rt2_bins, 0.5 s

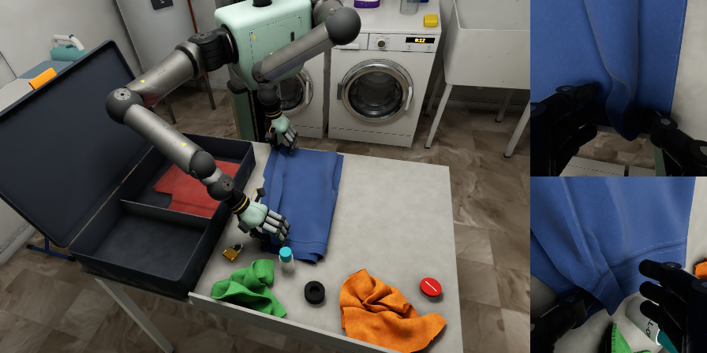R 614 -315 37, 44 40 -80, 59 55 60, 41, tips 0 -30 144, 23 28 146, 0 28 146, -23 28 146. L 259 -78 31, 11 11 -99, -73 -67 -15, 41, tips 0 31 145, 23 -28 147, 0 -28 147, -23 -28 147. Base. Camera 1137 -540 853, -66 28 -70, 48 87 -10

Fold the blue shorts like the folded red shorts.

0 127 127 130 125 133 128 156 128 129 129 128 128 128 128 128 128 128 128 128 127 127 128 124 132 128 172 128 128 128 128 128 128 128 128 128 128 128 128 128 128 128
